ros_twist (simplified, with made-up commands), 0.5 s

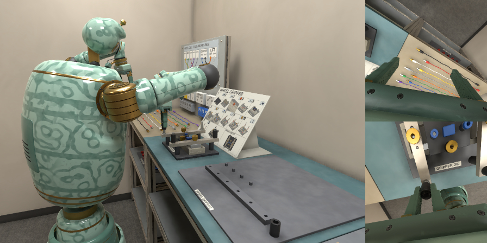R 412 3 114, 1 0 -100, -35 -94 0, 20. L 378 299 273, 21 0 -98, -1 100 0, 110. Base. Camera -214 -864 388, 63 74 -24, 76 -65 0

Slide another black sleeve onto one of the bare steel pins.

right_twist: {linear: {x: 0.000, y: 0.001, z: -0.024}, angular: {x: 0.00, y: 0.00, z: 0.00}}
right_gripper: {position: 0.000}
left_twist: {linear: {x: 0.000, y: 0.000, z: 0.000}, angular: {x: 0.00, y: 0.00, z: 0.00}}
left_gripper: {position: 0.110}
cmd_vel: {linear: {x: 0.000, y: 0.000}, angular: {z: 0.000}}
